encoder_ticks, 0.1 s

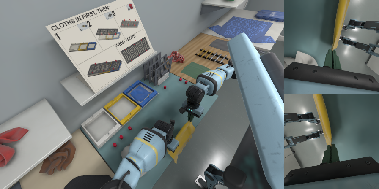R joints 109 40 -92 120 93 -83 -11, 382 -125 96, -15 10 -98, 99 0 -15, 2. L joints 128 32 -114 118 103 -66 -10, 379 102 96, -15 -8 -98, -99 -1 16, 2. Torso joints 431. Base. Camera 279 320 821, 50 -42 -76, -72 -69 -9
3285,2503,998,3408,3111,1104,1928,2,3505,2407,747,3392,3224,1296,1939,2,431,0,0,2048

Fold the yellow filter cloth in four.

3270,2486,995,3343,3103,1108,1880,0,3476,2395,748,3327,3225,1291,1889,1,431,0,0,2048
